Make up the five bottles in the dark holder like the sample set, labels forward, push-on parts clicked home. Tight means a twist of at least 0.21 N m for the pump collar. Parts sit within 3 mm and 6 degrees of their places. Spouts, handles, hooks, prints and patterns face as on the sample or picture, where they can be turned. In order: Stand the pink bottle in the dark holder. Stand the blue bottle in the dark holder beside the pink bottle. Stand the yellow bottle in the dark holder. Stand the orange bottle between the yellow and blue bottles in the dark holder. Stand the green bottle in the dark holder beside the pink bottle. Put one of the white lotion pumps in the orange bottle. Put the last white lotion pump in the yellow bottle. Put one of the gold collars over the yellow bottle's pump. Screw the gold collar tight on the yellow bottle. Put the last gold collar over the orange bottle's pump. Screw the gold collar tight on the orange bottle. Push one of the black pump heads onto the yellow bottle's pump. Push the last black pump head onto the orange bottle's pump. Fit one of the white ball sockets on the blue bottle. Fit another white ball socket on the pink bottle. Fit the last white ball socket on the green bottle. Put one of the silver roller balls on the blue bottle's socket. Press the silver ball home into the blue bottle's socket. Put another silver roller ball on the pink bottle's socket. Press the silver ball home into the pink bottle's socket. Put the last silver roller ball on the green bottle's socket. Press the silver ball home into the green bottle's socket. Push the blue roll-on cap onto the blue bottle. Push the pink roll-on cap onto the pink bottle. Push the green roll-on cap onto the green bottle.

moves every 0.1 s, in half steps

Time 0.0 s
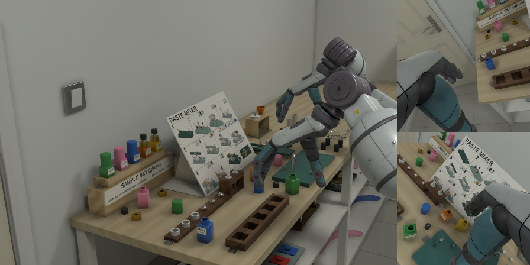C518 R586622660500600500402500519119t521486652i530630654m506630655e660620746 L552618523500600500598500481119t521514652i530370654m506370654e631633445

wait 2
Ri501500500m501500500
Ri503500500m502500500
Rm503500500
Ri502501500
hold
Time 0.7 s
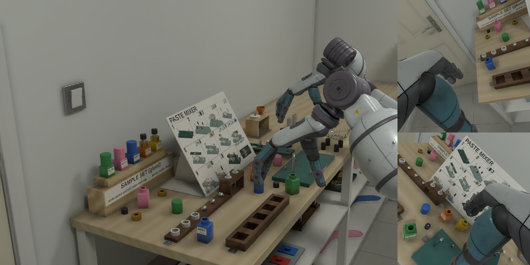C518 R586622660500600500402500519119t521486652i533630653m509630655e660620746 L552618523500600500598500481119t521514652i530370654m506370654e631633445

Ri501500500
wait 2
R500496500 L500496500
R501488499e492500497 L501488499e491502505
R503478500e489498494 L503478500e487498506
R503470500e492488494 L503470500e490488509
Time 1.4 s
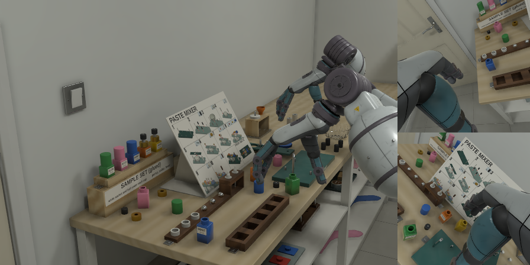C518 R586620660500600500402500519119t521486652i534630654m509630655e659620745 L553616523500600500598500481119t521514652i530370654m506370654e630633446

R503462500e490480492 L503462500e488482511
R503450500e495468491 L503450500e489472512
R501444499501500501500e499462493 L501444499e489464512
R500446500e500458492 L501446499e492462512
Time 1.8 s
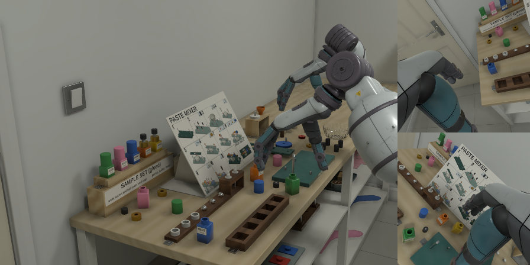C518 R586609660500600500402500519119t521486652i534630654m509630655e658614743 L553606523500600500598500481119t521514652i530370654m506370654e628627448

R500450500e502458493 L500448500499500501500e495462510
R500454500e506458495 L499454501e501460507
R500456500e507458496 L500456500e503460506
R500454500e506458495 L500452500e501460507
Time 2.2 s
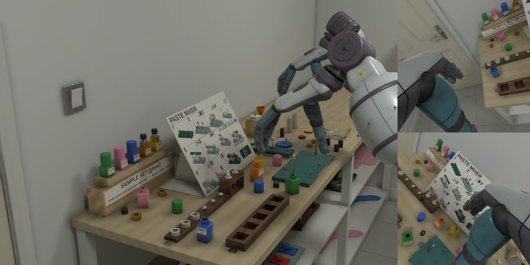C518 R586599660500600501402500519119t521486652i534630654m509630655e659605742 L553596523500600500598500481119t521514652i530370654m506370654e627619450

R500456500e507458496 L500456500e501462507
R500452500e506458495 L499452501e500462508
R500462500e504464496 L499462501e501466504
R500460500e504464496 L500462500500500500500e500466506
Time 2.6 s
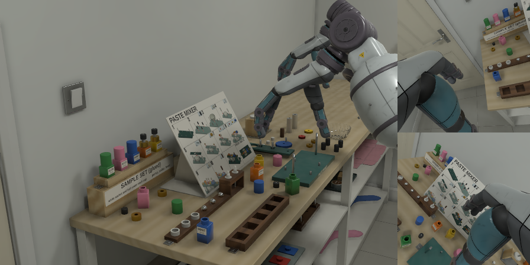C518 R587591660500600501402500519119t521486652i534630654m509630655e660596741 L553587523500600500598500481119t521514652i530370654m506370654e627611452

R497466500e506466497 L500466500e501472504
R497462500e502466496 L500460500e498470507
R500458500e503462494 L500458500e500466508
R500454500e504458496 L499454501e498460507
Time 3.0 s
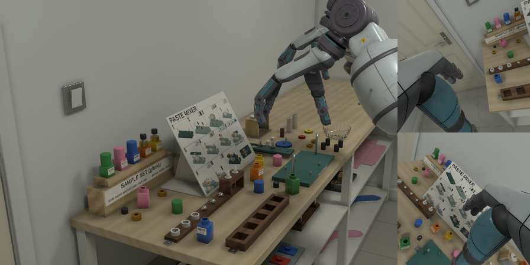C518 R586582660500600501402500519119t521486652i534630654m509630655e661589740 L553578523500600500598500481119t521514652i530370654m506370654e627604453

R500460500e506462497 L500462500e500466506
R500464500e503468497 L500464500e498470507
R500462500e503466497 L497462500e498468507
R499456501e503460497 L499456501e495462510
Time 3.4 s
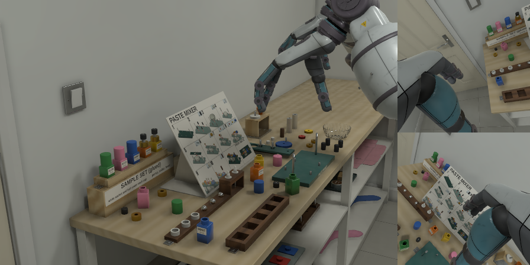C518 R586574660500600501402500519119t521486652i534630654m509630655e661581739 L553570523500600500598500481119t521514652i530370654m506370654e626597454

R499454501e504458496 L500454500e497464511
R500458500e503462497 L500458500e497466508
R500460500e502462496 L500458500e497466508
R499454499e502460496 L499456501e495464510
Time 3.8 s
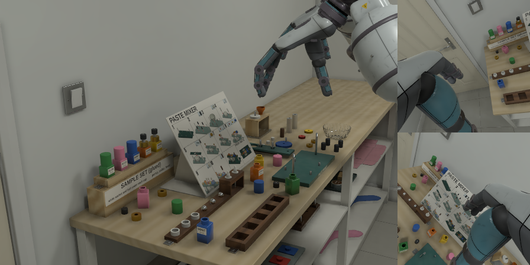C518 R586565660500600501402500519119t521486652i534630654m509630655e662573738 L553561523500600500598500481119t521514652i530370654m506370654e626590456

R497458500e502462496 L499458501e494468511
R500462500e503464497 L499464501e494472511
R499466501e503466497 L499466499e495472510
R500472500e501472499 L499472499e497476508
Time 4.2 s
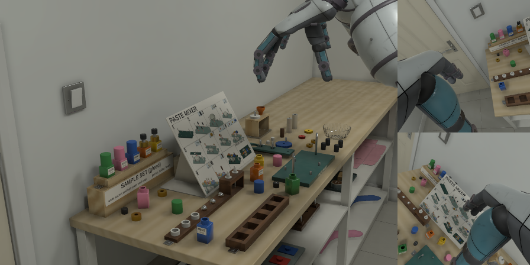C518 R586557660500600501402500519119t521486652i534630654m509630655e662565737 L553553523500600500598500481119t521514652i530370654m506370654e624584458

R499484499499500499500e501482499 L499484501e495486510
R497492500e500492500 L499492501e494498508
L499502501500500497500
R499500501
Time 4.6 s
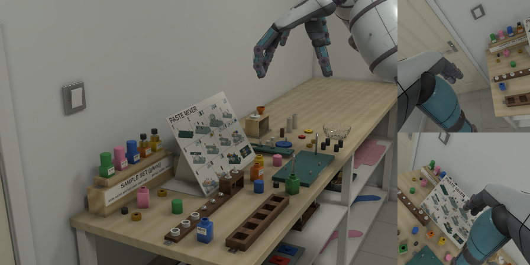C518 R586555660500600500402500519119t521486652i534630654m509630655e662563737 L553552523500600500598500481119t521514652i530370654m506370654e624583460

L500496500500500500500
L501496499
hold
hold
